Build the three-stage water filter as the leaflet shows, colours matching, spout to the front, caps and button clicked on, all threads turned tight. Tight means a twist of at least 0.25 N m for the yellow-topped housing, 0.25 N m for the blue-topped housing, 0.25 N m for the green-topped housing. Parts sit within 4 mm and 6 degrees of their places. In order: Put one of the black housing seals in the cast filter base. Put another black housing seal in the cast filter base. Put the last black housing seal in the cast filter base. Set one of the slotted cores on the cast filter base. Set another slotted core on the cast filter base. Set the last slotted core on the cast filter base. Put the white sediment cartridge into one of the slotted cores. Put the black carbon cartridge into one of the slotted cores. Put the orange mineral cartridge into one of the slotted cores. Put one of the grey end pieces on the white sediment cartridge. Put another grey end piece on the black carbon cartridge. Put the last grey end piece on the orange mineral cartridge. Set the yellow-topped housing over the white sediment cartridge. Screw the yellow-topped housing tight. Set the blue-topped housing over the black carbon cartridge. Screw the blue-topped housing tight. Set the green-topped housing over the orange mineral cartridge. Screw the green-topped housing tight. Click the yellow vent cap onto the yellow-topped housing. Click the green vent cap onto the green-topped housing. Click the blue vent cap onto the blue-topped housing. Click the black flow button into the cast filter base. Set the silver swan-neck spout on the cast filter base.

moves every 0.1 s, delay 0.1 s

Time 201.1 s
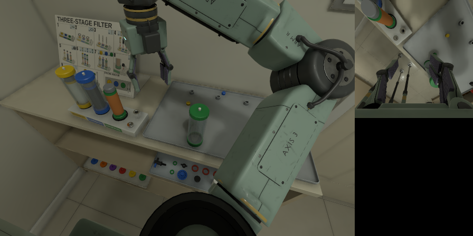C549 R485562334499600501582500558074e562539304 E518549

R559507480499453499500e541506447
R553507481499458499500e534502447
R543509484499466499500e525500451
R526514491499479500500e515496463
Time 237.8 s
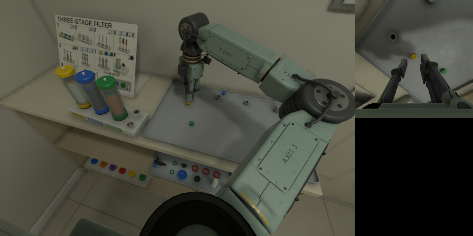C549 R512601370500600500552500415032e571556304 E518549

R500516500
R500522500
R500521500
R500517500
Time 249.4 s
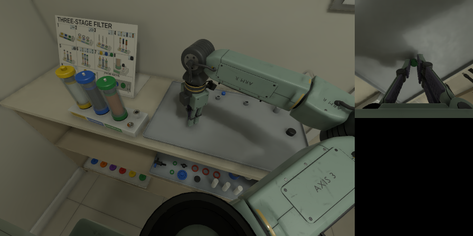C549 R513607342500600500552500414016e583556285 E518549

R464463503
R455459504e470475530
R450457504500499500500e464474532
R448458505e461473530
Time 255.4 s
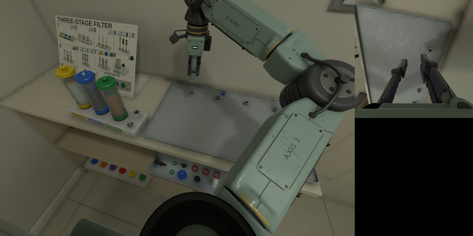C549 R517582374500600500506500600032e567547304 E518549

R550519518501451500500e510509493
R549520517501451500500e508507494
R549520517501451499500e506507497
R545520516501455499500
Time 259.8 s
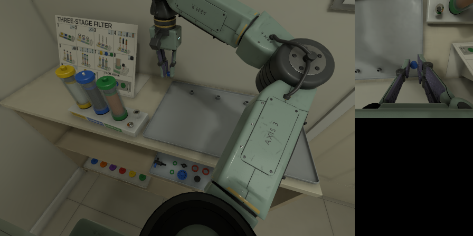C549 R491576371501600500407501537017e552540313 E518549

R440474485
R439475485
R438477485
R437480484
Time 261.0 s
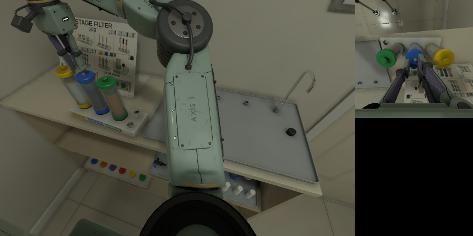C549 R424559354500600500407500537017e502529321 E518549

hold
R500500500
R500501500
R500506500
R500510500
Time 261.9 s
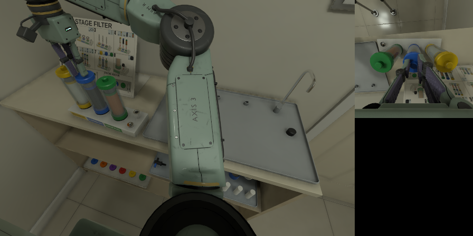C549 R423564353500600500407500537017e503532323 E518549

hold
R500508500
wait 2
R500505500
R500502500
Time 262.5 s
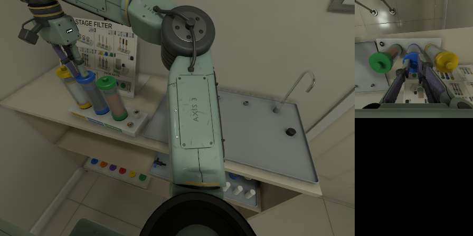C549 R423565354500600501407499538017e504532323 E518549

R500500500
R500498500
hold
hold
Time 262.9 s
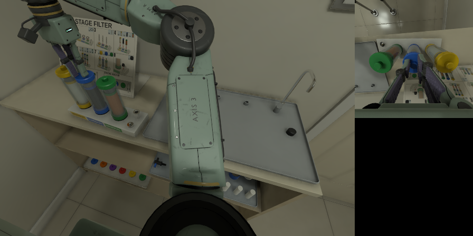C549 R423565353500600500407500537017e503532323 E518549

hold
R500499500500500500511
hold
hold
hold
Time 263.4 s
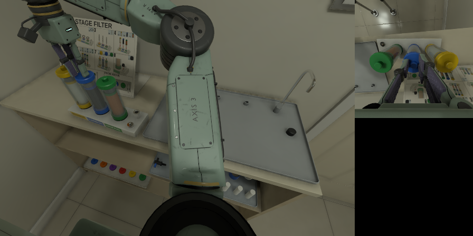C549 R423564353500600500407500537027e503532323 E518549

hold
hold
R501488500
R504476499e497487492
R514473497500503500500
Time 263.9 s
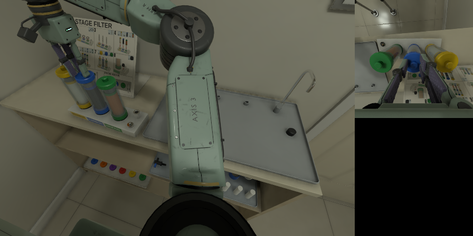C549 R423563354500600500407500538028e503531322 E518549

R528481496500506500514
R546490495499509500500e542503500
R560495494499512500500e556507498
R568498493499514500500
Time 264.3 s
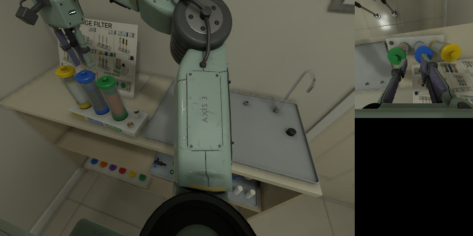C549 R431555352500600500410500543032e512527320 E518549

R570498491499514500500
R570498491498514500500
R571499491498515500500
R573499491498515500500
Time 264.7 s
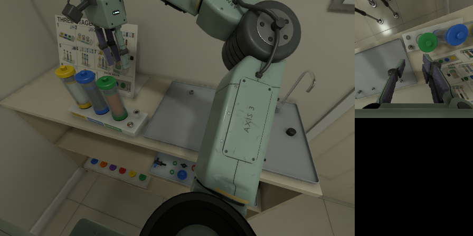C549 R462554349499600499420499561042e537529314 E518549

R572498491499514500500
R572498491498514500500e549504461
R571498491498515500500e544502457
R571498491499515500500e540505458
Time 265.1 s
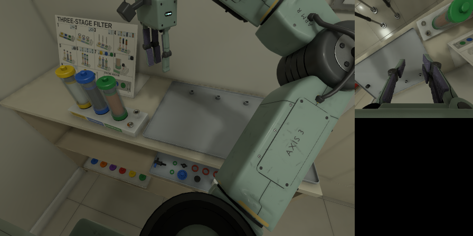C549 R487553346498600499433499574042e560531301 E518549

R572498492499515501500e537510460
R571498492499514501500e531508460
R572498492499514500500e525502456
R573498491499514500500e520498454
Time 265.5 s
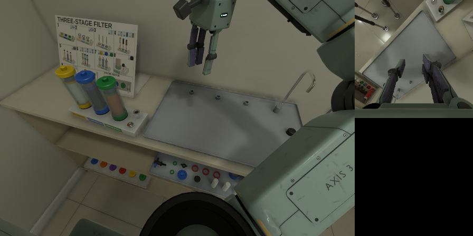C549 R519552342495600498451499587042e575534284 E518549

R572498491499514500500e515496456
R572498491499515500500e511496460
R571498491500515500500e507496464
R571498491501514500500e506499468
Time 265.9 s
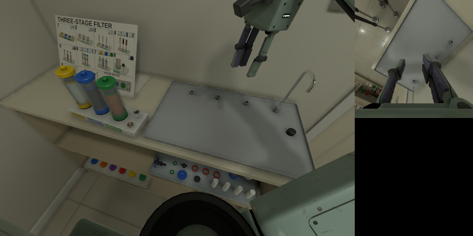C549 R549551339494600498470500595042e582534266 E518549

R571498491503514500500e506502473
R571499491504514500500e507505477
R570499491505514500500e506507481
R567499491505514499500e504505486
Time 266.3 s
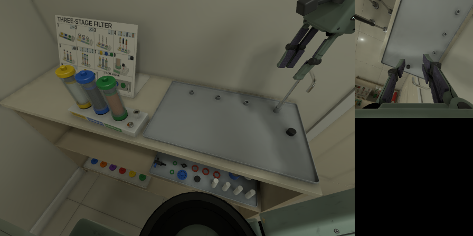C549 R578551335492600503490496599042e585534254 E518549

R562502492503513498500
R548509495499510499500
R532519498495506501500
R517538501494503501500e505511502
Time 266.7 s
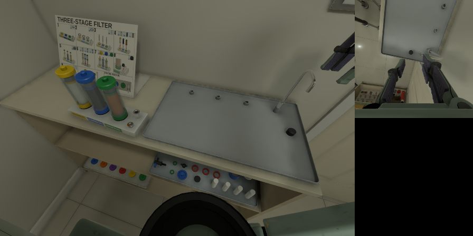C549 R603551331493599508508493599042e586536251 E518549

R506553502495501501500e510521495
R501565501e512526487
R500569501499500500500e512529484
R500569500e511530484
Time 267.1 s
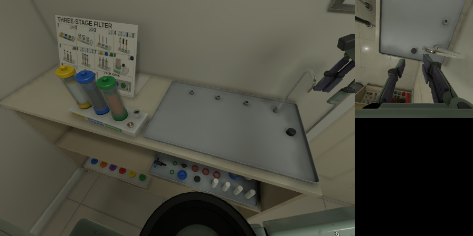C549 R607571331491600501510500599042e590544250 E518549

R500564500e509529486
R499552500e507525490
R500536500
R500518500
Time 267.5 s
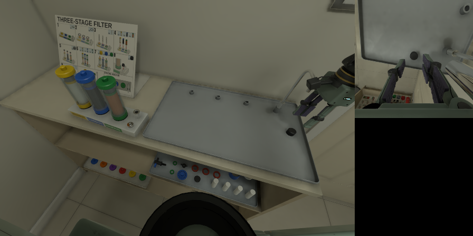C549 R607597331492600500511500599042e593555245 E518549

hold
hold
hold
hold
R500508500
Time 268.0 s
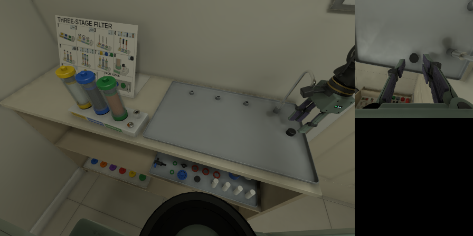C549 R607602331492600501510500599042e594558244 E518549

R500517500
R500523500
R500521500
R500518500
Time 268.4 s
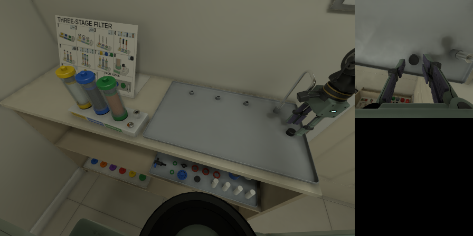C549 R607607331492600501510500599042e595561243 E518549

R500513500
R500507500
hold
hold
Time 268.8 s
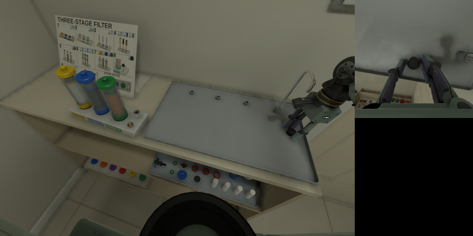C549 R607613331492600501511500599042e595564243 E518549

R500500500500500500475
hold
hold
hold
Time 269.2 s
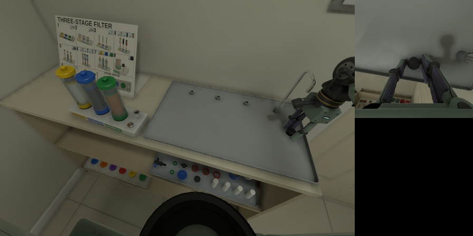C549 R607613331492600501511500599036e595564243 E518549

hold
hold
hold
hold
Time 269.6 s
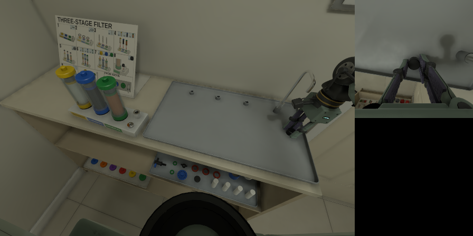C549 R607613331492600501511500599026e595564243 E518549

R500487500
R500471500
R500452500
R500441500
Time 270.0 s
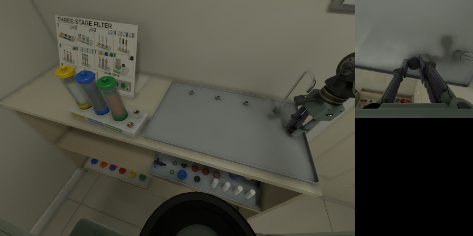C549 R607608331492600501511500599026e595561243 E518549

R500434500
R500433500
R500432501
R499433500
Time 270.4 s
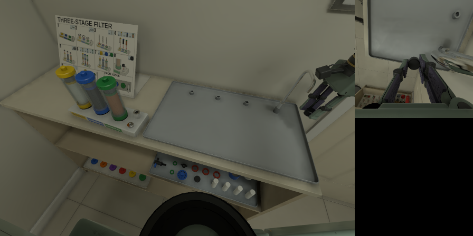C549 R607582331492600501511500599026e592549247 E518549

R496439500502501499500
R490447500504503499500
R478462499504506499500
R464477500503510500500
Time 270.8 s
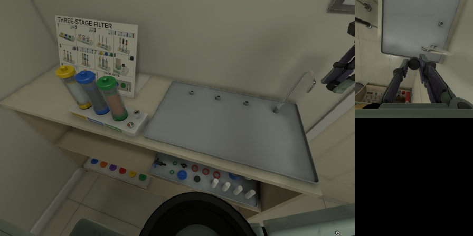C549 R605557331492600504512497599026e587537251 E518549

R449493501499515501500
R438504502495518503500e499499499
R434513503495518503500e501503501
R433517503497518502500e504508503
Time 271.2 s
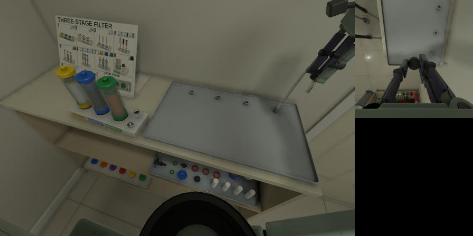C549 R587552331493600505531497595026e585532248 E518549

R433518501499519501500e503505502
R433517501500519501500
R433518502500519501500e497495506
R433518502500519501500e498499515
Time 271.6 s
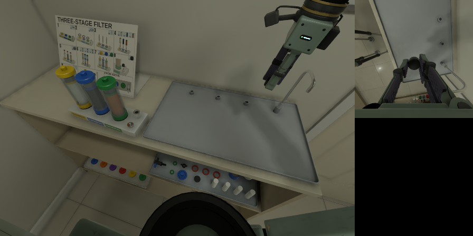C549 R559559332494600504554500584026e585533249 E518549

R434518502500519502500e500505524
R434518502500519502500e500509533
R434517502500518501500e497508540
R433518502500518501500e493508547
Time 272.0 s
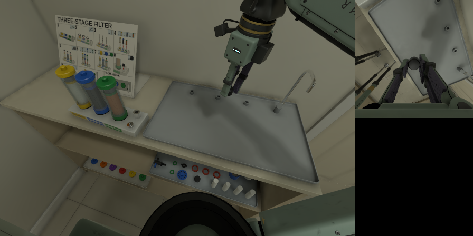C549 R533566333495600506575500567026e584533258 E518549

R433518502501519501500e488507551
R432518502501519501500e482507556
R433517502500519501500e475507559
R434517502500518501500e469508560
